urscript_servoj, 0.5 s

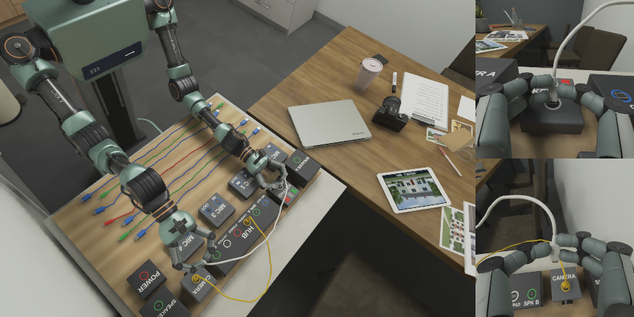R joints 59 -2 59 -3 -54 92, 866 -219 239, 90 0 -43, -1 -100 0, 6, tips 0 -12 129, 12 9 129, -12 12 130. L joints 31 -9 61 -53 -13 136, 809 182 62, 99 8 -10, 9 -100 0, 6, tips 0 11 130, 12 -10 130, -12 -13 130. Torso joints 558. Base. Camera 1006 -330 1006, -34 42 -84, 69 72 8
servoj([1.0292, -0.0398, 1.0339, -0.0546, -0.9355, 1.6018]) # right
rq_move(243) # right
set_thumb([0.000, -0.012, 0.129]) # right
set_index([0.012, 0.009, 0.129]) # right
set_middle([-0.012, 0.012, 0.130]) # right
servoj([0.5445, -0.1517, 1.0715, -0.9301, -0.2195, 2.3768]) # left
rq_move(244) # left
set_thumb([0.000, 0.011, 0.130]) # left
set_index([0.012, -0.010, 0.130]) # left
set_middle([-0.012, -0.013, 0.130]) # left
set_torso([0.558])
set_base([0.000, 0.000, 0.0000])

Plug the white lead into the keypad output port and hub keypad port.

servoj([1.0350, -0.0399, 1.0208, -0.0553, -0.9301, 1.6026]) # right
rq_move(255) # right
set_thumb([0.000, -0.002, 0.122]) # right
set_index([0.012, 0.002, 0.125]) # right
set_middle([-0.012, 0.002, 0.125]) # right
servoj([0.5474, -0.1514, 1.0316, -1.0588, -0.2131, 2.5095]) # left
rq_move(255) # left
set_thumb([0.000, -0.007, 0.117]) # left
set_index([0.012, 0.005, 0.121]) # left
set_middle([-0.012, 0.002, 0.122]) # left
set_base([0.000, 0.000, 0.0001])
